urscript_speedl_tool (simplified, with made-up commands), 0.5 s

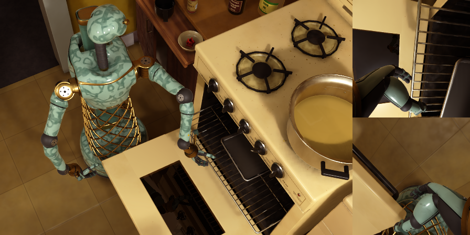R -316 2070 913, 84 24 49, -21 97 -12, 69, tips 13 -2 104, 18 81 106, 3 80 105. L 241 1881 887, 93 34 -13, 34 -94 -3, 61, tips 12 -3 104, 15 -77 105, 3 -76 105. Camera 2097, 4 86 51, 100 -4 0

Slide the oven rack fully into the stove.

right: speedl(in_tool([-0.002, 0.001, -0.003, 0.00, 0.00, 0.00]), a=5)
right: rq_move(35)
right: set_thumb([0.000, 0.000, 0.000])
right: set_index([0.000, 0.000, 0.000])
right: set_middle([0.000, 0.000, 0.000])
left: speedl(in_tool([0.113, 0.048, 0.140, -0.06, -0.01, 0.00]), a=5)
left: rq_move(69)
left: set_thumb([0.000, 0.000, 0.000])
left: set_index([0.001, 0.002, 0.000])
left: set_middle([0.000, 0.000, 0.000])
